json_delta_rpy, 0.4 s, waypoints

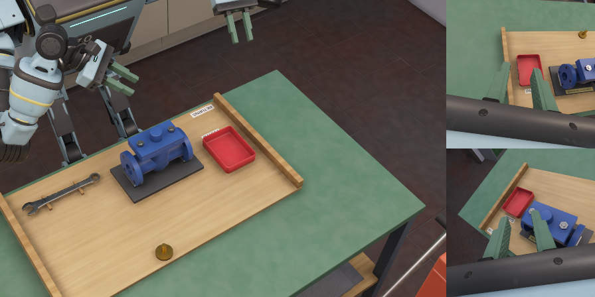R 464 -66 292, 53 65 -54, 68 -71 -18, 30. L 473 261 307, 74 -20 -64, -27 -96 -1, 30. Base. Camera 1468 -558 1341, -52 41 -75, 57 82 5

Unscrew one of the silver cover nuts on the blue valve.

{"right": {"position": {"x": 26.4, "y": -8.3, "z": -32.2}, "rotation": {"roll": -13.8, "pitch": 16.3, "yaw": -14.8}}, "left": {"position": {"x": 37.6, "y": -70.7, "z": -79.8}, "rotation": {"roll": 5.7, "pitch": 21.7, "yaw": 5.9}}}
